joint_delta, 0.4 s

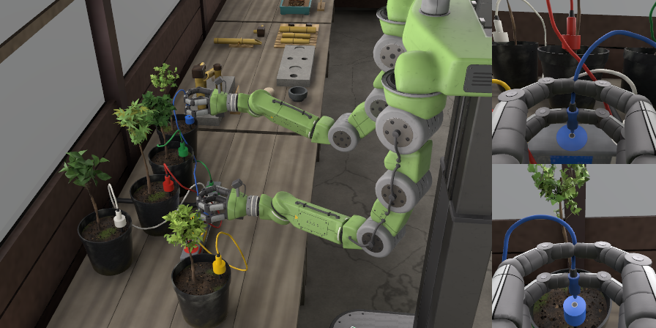R joints 20 7 21 75 65 -27 41, 744 -347 1041, 100 0 0, 0 -100 0, 0, tips 19 -6 132, 18 7 132, -18 11 129, -18 -12 129. L joints -30 -2 4 84 73 34 1, 627 28 915, 100 -1 0, -1 -100 1, 0, tips 18 6 131, 18 -6 133, -18 -12 129, -18 10 129. Torso joints 723. Base. Camera 237 1350 1969, 15 -81 -56, -99 -15 -4

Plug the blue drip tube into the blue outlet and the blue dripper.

R498500501499496502502500t500527474i500462456m500465467r500536467 L500499501500502499498501t501472473i500540453m500537465r500463464 B500500500
